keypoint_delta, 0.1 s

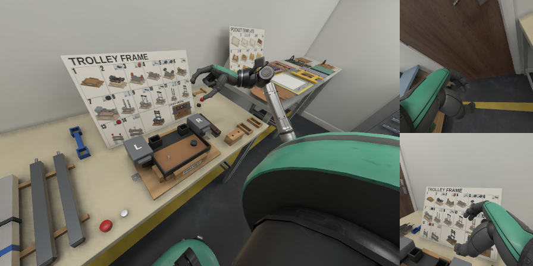R 36 222 462, -71 65 -28, -62 -38 68, 63, tips 15 7 124, 23 84 125, 6 86 125, -10 40 66, -21 39 60. L -565 270 -199, 0 100 0, 92 0 -38, 31, tips 15 -24 125, 24 -70 125, 6 -70 125, -10 -40 66, -21 -39 60. Base. Head -42 34. Camera 1199, 11 69 71, 99 -16 0

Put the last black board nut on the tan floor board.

R514496539513516531537541502t500513500i500489500m500488500l500500500 L500500500496500501504500498t500500500i500499500m500500500r500500500l500500500 B500500500
